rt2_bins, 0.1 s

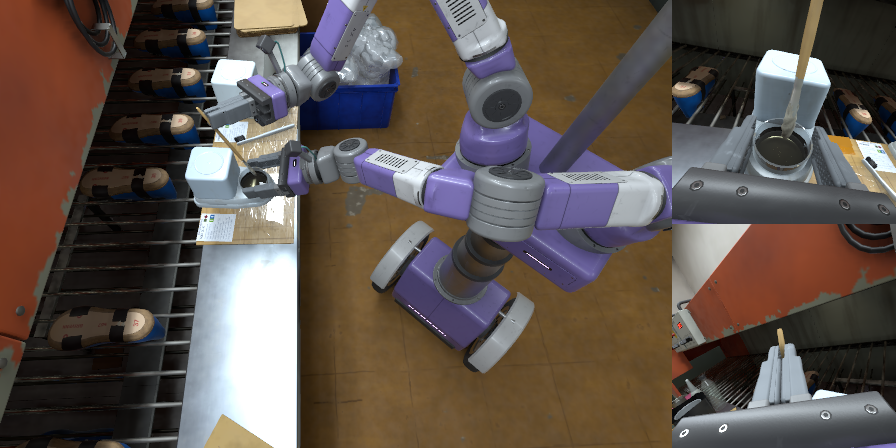R 453 -494 329, 98 -18 12, -15 -96 -22, 5. L 436 -460 160, 63 -72 -31, -75 -66 0, 63. Camera 669 -14 838, -35 -31 -88, -67 74 1

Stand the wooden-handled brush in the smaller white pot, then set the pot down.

0 129 127 118 133 132 128 255 128 128 128 128 128 128 110
